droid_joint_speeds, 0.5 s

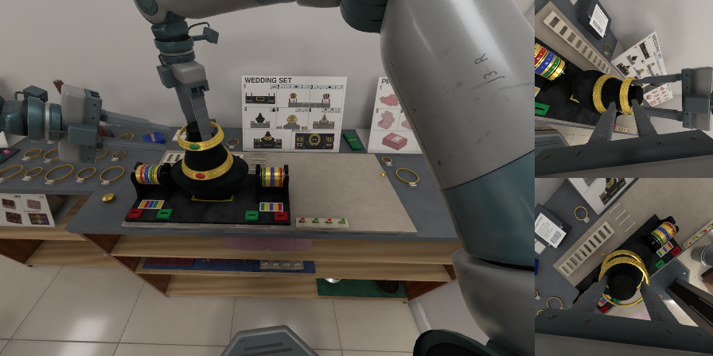R joints 123 -4 -113 71 -50 80 123, 600 122 263, 0 0 -100, -84 -54 0, 76. L joints 89 73 -74 129 -80 45 -90, 553 200 277, 45 -71 -55, 29 -46 84, 37. Torso joints 673. Base. Head -6 46. Camera 136 -6 549, 69 -8 -72, -11 -99 0

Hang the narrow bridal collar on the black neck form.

[0.00, 0.00, 0.00, 0.00, 0.00, 0.00, 0.00, 0.38, -0.01, -0.04, -0.02, 0.01, -0.07, -0.02, 0.06, 0.75, 0.000, 0.000, 0.000, 0.000, 0.00, 0.00]
